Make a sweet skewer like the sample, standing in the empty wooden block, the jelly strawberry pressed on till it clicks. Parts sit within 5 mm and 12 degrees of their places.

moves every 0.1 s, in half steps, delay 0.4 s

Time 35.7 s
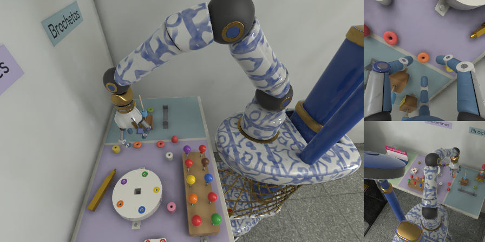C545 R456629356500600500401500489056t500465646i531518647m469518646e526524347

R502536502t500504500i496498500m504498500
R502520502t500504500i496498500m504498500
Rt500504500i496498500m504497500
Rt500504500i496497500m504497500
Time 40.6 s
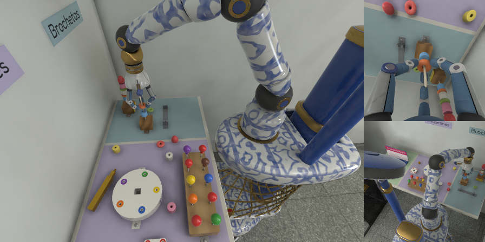C545 R462612385500600500403500523028t500477646i519511646m482510646e532516358

hold
Rt500504499i496496498m504498499
Rt500501500i498499500m501499500
R500502500t500499500i501500500m499500500
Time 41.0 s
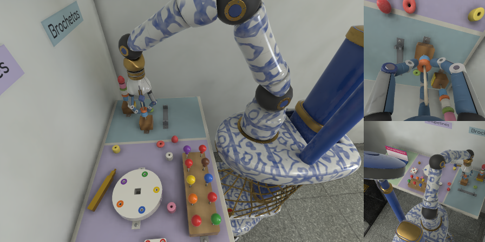C545 R463617385500600500403500523028t500477646i519511646m482510646e531517358

Rt500499500i501501500m499501500
R500498500t500498500i502501500m498501500
R500488500500504500500t500498500i502501500e501498492
R502474500500510500500t500495500i505503500m495503500
R500452500500518500500t500493500i507504500m493505500
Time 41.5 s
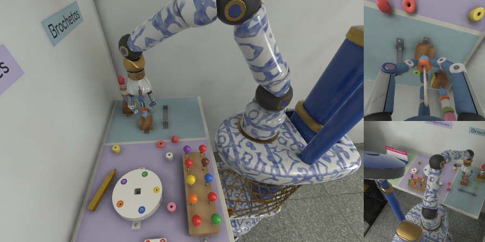C545 R462617385500600500403500523030t500476647i520512647m481510646e531517358

R500430502500526500500t500494500m493505500
R500414500500530500500
R503410496500534500500
R510426487500534498500
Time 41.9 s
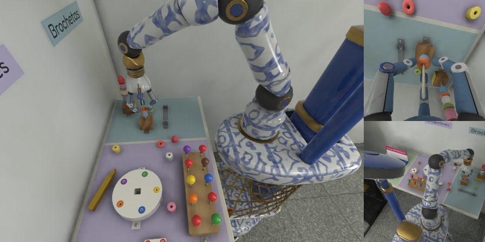C545 R463613384500600500404500528038t500472647i524514647m477512646e531517357

R519452473500530498500
R530484452500528500500
R541510436498528500500
R549526423498528500500
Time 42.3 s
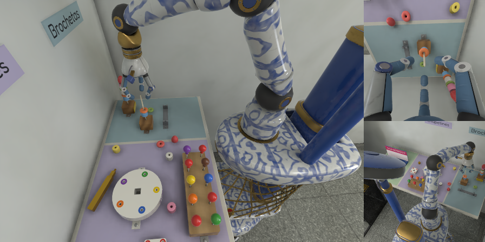C545 R463596384499600500413499549049t500467647i528516647m472516646e537513357

R552532417500528498500
R553532413500528498500
R553534413498528500500
R552540417498528500500e536492488
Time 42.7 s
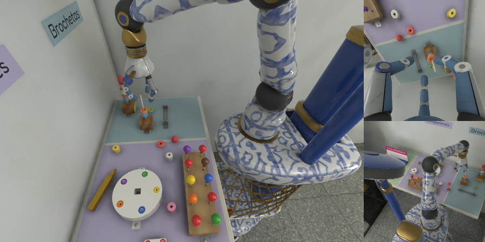C545 R470594373499600500425500566050t500467647i529516647m472516646e545509354

R551548421500528500500
R544562430500524498500
R533576445498518498500
R520584465498512500500
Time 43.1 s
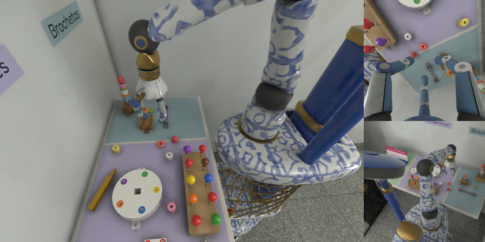C545 R481601355499600500440500580050t500467647i529516647m472516646e555506353

R513580482
R507558493
R502536498500502500500
R500516500
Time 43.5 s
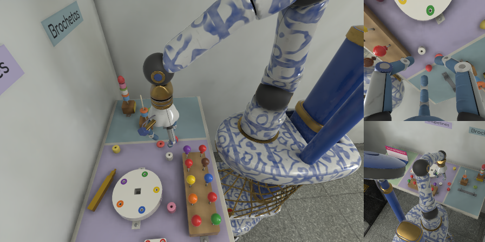C545 R489615342500600500453500588050t500467647i529516647m472516646e558506347

hold
hold
hold
hold
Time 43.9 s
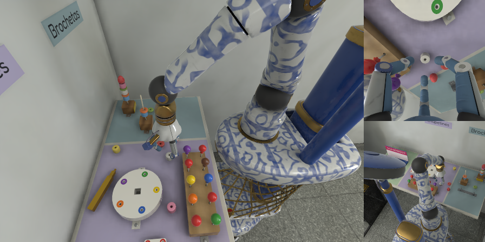C545 R491626340500600501456499590050t500467647i529516647m472516646e552510341

R500508502t500503500i497498500m502499500
R499520506t500505500i495497500m504498500
R499538506t500505500i495497500
R499546506t500505500i495497500m504498500
R501542504t500505500i495497500m504498500
R502530502t500505500i495497500m504498500
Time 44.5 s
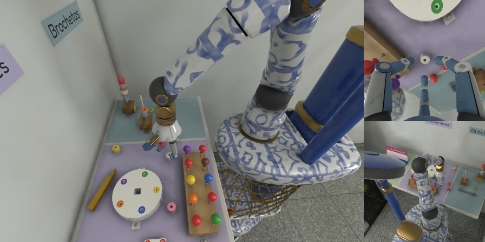C545 R491627340500600501456500590049t500468647i528516647m472516646e552510341

R500514500t500505500i495497499m504498500
Rt500505500i495497499m504498500
Rt500505500i495497500m504498500
Rt500505500i496498500m504497500
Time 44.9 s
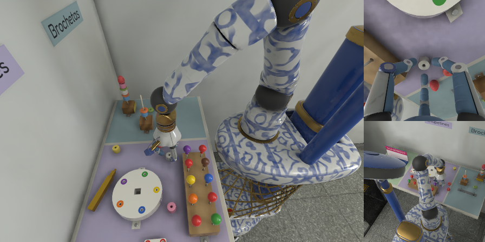C545 R491635342500600501456500590036t500475647i522513647m476514646e546513338

Rt500502499i498499499m501499499
Rt500504497i494497496m506496497
Rt500505497i493496496m507496496
R500498500m507496497
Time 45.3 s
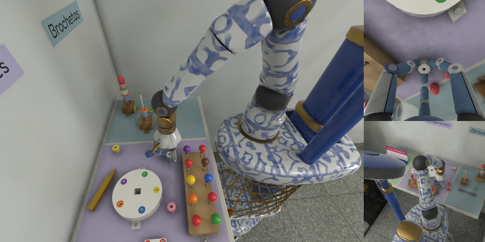C545 R491637342500600501456500590025t500480647i517510647m480512647e545514338

R500488500
R500472502
R497448506m506497498
R494426509
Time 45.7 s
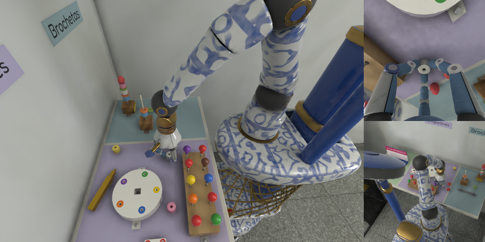C545 R491637342500600501456500590023t500482646i515509646m481511646e545514338

R488410522
R480404533
R473406544
R467410551
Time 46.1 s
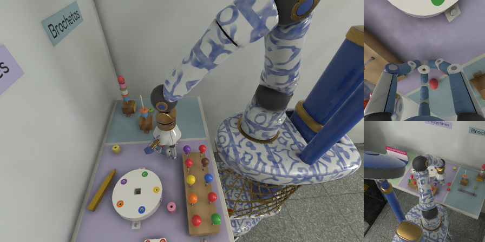C545 R490631342500600500456500590022t500482646i515509646m482510646e549512340

R465414555e503496519
R462414559e496498512
R459420562500500500500e485502508
R454428570
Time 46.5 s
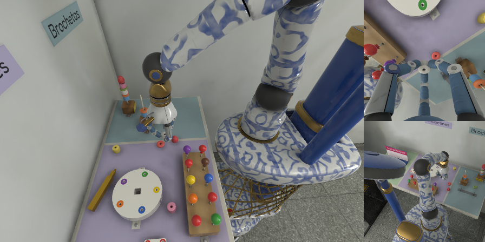C545 R486612348500600500455500590021t500482646i515509646m482510646e556506349

R449444575
R446458580
R446474580
R454488573
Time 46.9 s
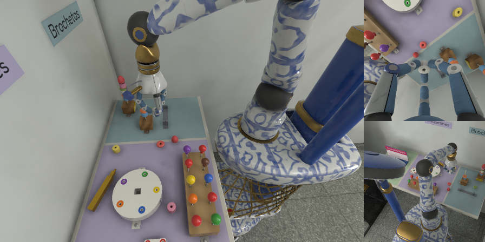C545 R478594360500600500456500590021t500482646i515509646m482510646e556506352

R465496555
R478500535
R490500514i496496498
hold
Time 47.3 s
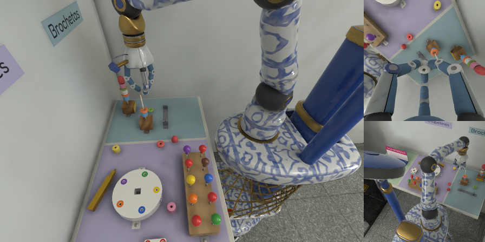C545 R468584376500600500456500590021t500482646i515509646m482510646e545509353

hold
hold
R500512500
R498524498
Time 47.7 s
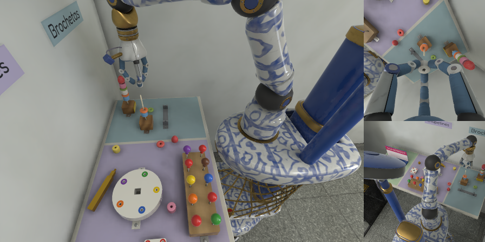C545 R462584385500600500456500590021t500482646i515508646m482510646e538513355

R497538493
R497544493
R499538496
R500530498i494497498
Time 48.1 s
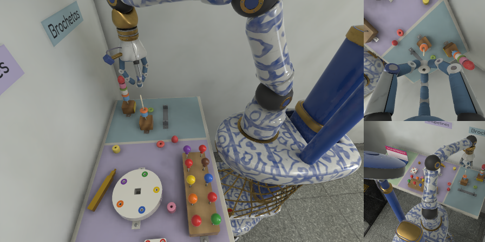C545 R462585385500600500456500590021t500482646i516508646m483510646e538513355

R500536500
R500550502
R499562504
R501566504
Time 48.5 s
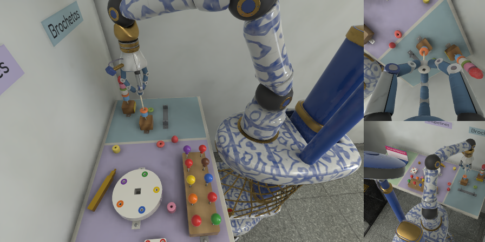C545 R462593384500600500456500590021t500482646i516508646m483510646e536514354

R502556502
R500538500
R500518500
hold
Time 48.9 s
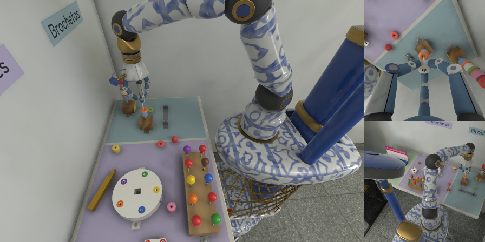C545 R462603384500600500456500590021t500482646i515508646m483510646e533516353

hold
hold
hold
R500500500i495497497m504497498
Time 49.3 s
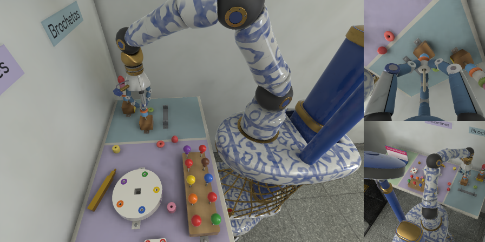C545 R462612384500600500456500590021t500482646i515508646m483510646e531518353

Rt500502499i498499499m502499499
Rt500499500i501500500m500501500
Ri501501500m499501500
R500488500t500498500i501501500m499501500
R500472500t500498500i502501500m498501500
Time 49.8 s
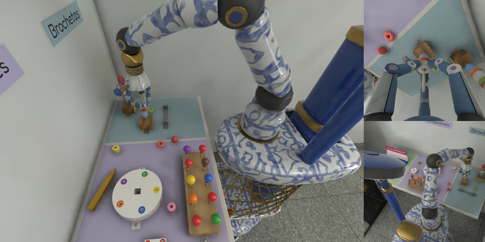C545 R462612384500600500456500590021t500482646i515508646m483510646e531518353

R502444500t500496500i503502500m497502500e516490499
R502424502t500490500i509506500m491504500
R500416510t500486500i513508500m488507500
R500422524500502500500m491505500
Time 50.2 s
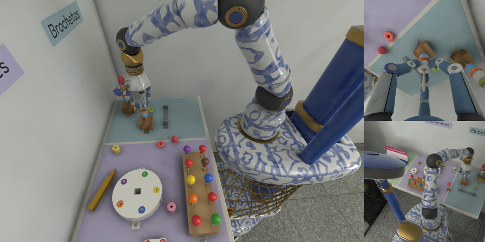C545 R462611384500600500456500590024t500481646i517509646m481512646e531518353

R502448551500504500500
R504480576500506500500
R503510592500510498500t500499500
R503532592500510498500
